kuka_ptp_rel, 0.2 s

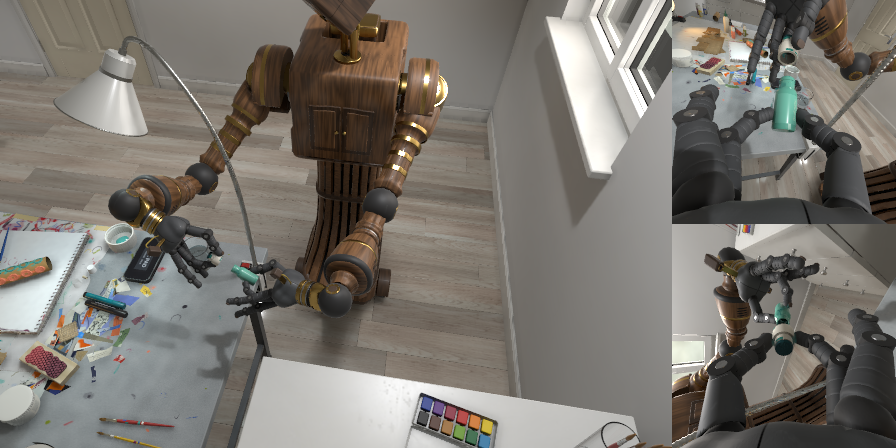R joints 44 27 82 -92 103 -80, 639 -237 285, 16 87 -47, 34 -50 -80, 20, tips 0 -20 144, 23 77 145, 0 18 146, -23 77 145. L joints 59 -15 41 -111 97 -161, 656 -141 242, -26 -93 -25, -96 23 16, 20, tips 0 21 144, 23 -78 145, 0 -18 146, -23 -88 141. Torso joints 658. Camera 1242 157 1179, -64 -10 -76, -16 99 1

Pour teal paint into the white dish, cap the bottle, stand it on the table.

R: PTP_REL {A1 -1.28, A2 -1.37, A3 1.38, A4 -1.24, A5 -1.33, A6 0.26}
R: GRIP(5.2)
L: GRIP(5.5)
